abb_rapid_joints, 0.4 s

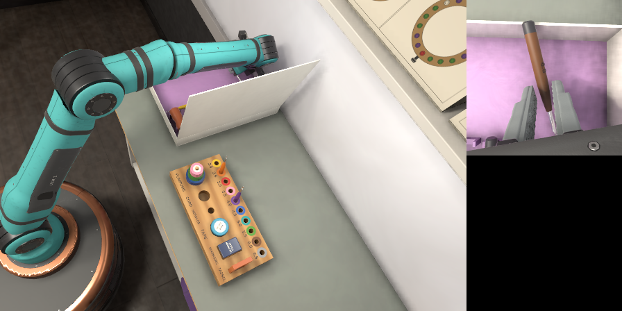R joints 6 27 80 31 72 73, 930 26 822, 9 48 -87, 100 0 10, 19. Camera 230 -516 1743, 43 25 -87, 74 -64 18
MoveAbsJ [5.5,27.5,80.3,31.0,72.0,73.3], vmax, fine, tool0;
g_MoveTo 19.0;

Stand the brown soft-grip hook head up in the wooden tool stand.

MoveAbsJ [5.3,27.7,80.8,31.1,71.2,73.1], vmax, fine, tool0;
